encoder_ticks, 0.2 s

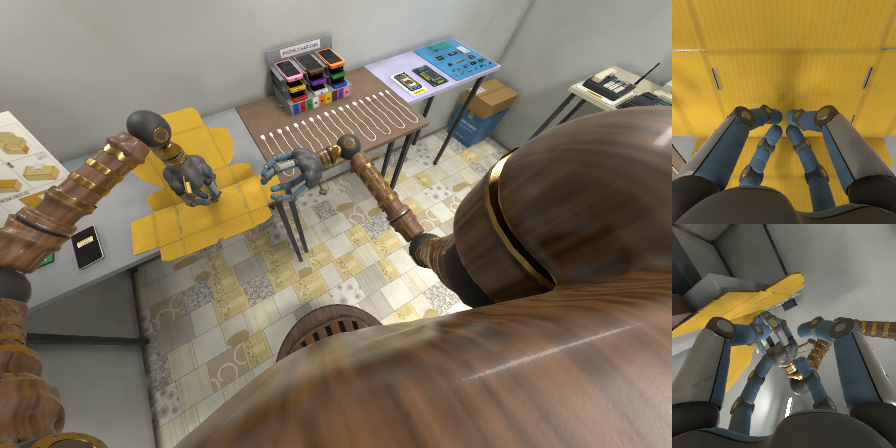R joints 64 25 -69 107 95 -79 -80, 610 -48 915, 7 97 -23, -29 24 93, 60, tips 0 -40 179, 40 0 179, 0 40 179, -40 0 179. L joints 40 71 -85 99 70 -96 12, 702 163 859, 3 0 -100, -71 70 -2, 15, tips 0 17 179, 17 0 179, 0 -17 179, -17 0 179. Torso joints 271. Base. Head -26 61. Camera 95 -29 1497, 43 -22 -88, -44 -90 0
2774,2328,1259,3267,3133,1150,1142,60,0,-40,179,40,0,179,0,40,179,-40,0,179,2508,2853,1080,3173,2845,952,2181,15,0,17,179,17,0,179,0,-17,179,-17,0,179,271,0,0,2048,1748,2740

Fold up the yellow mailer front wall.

2815,2303,1236,3293,3124,1126,1043,60,0,-40,179,40,0,179,0,39,178,-40,0,179,2498,2849,1078,3145,2850,953,2165,16,0,18,178,17,0,178,0,-18,178,-17,0,178,270,0,0,2048,1748,2740
